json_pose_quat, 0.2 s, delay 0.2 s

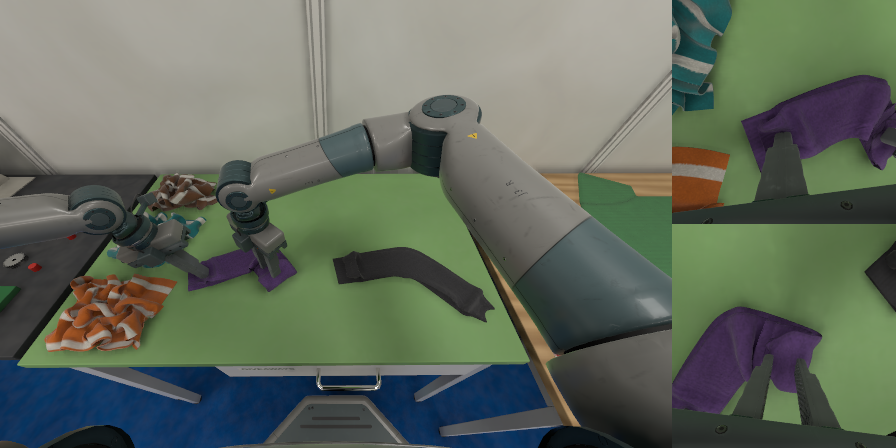R 466 167 838, 0 0 -100, -63 -77 0, 30. L 464 343 819, 9 -30 -95, 23 -92 31, 0. Base. Head 0 48. Camera 133 3 1373, 67 0 -75, 0 -100 0
{"right": {"position": [0.466, 0.167, 0.838], "rotation": [0.000, 0.942, -0.336, 0.000], "gripper": 0.030}, "left": {"position": [0.464, 0.343, 0.819], "rotation": [0.156, 0.980, 0.122, 0.024], "gripper": 0.000}, "base": [0.000, 0.000, 0.000], "head": [0.001, 0.838]}

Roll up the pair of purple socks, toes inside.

{"right": {"position": [0.466, 0.167, 0.826]}, "left": {"position": [0.464, 0.343, 0.816], "rotation": [0.156, 0.980, 0.122, 0.023]}}
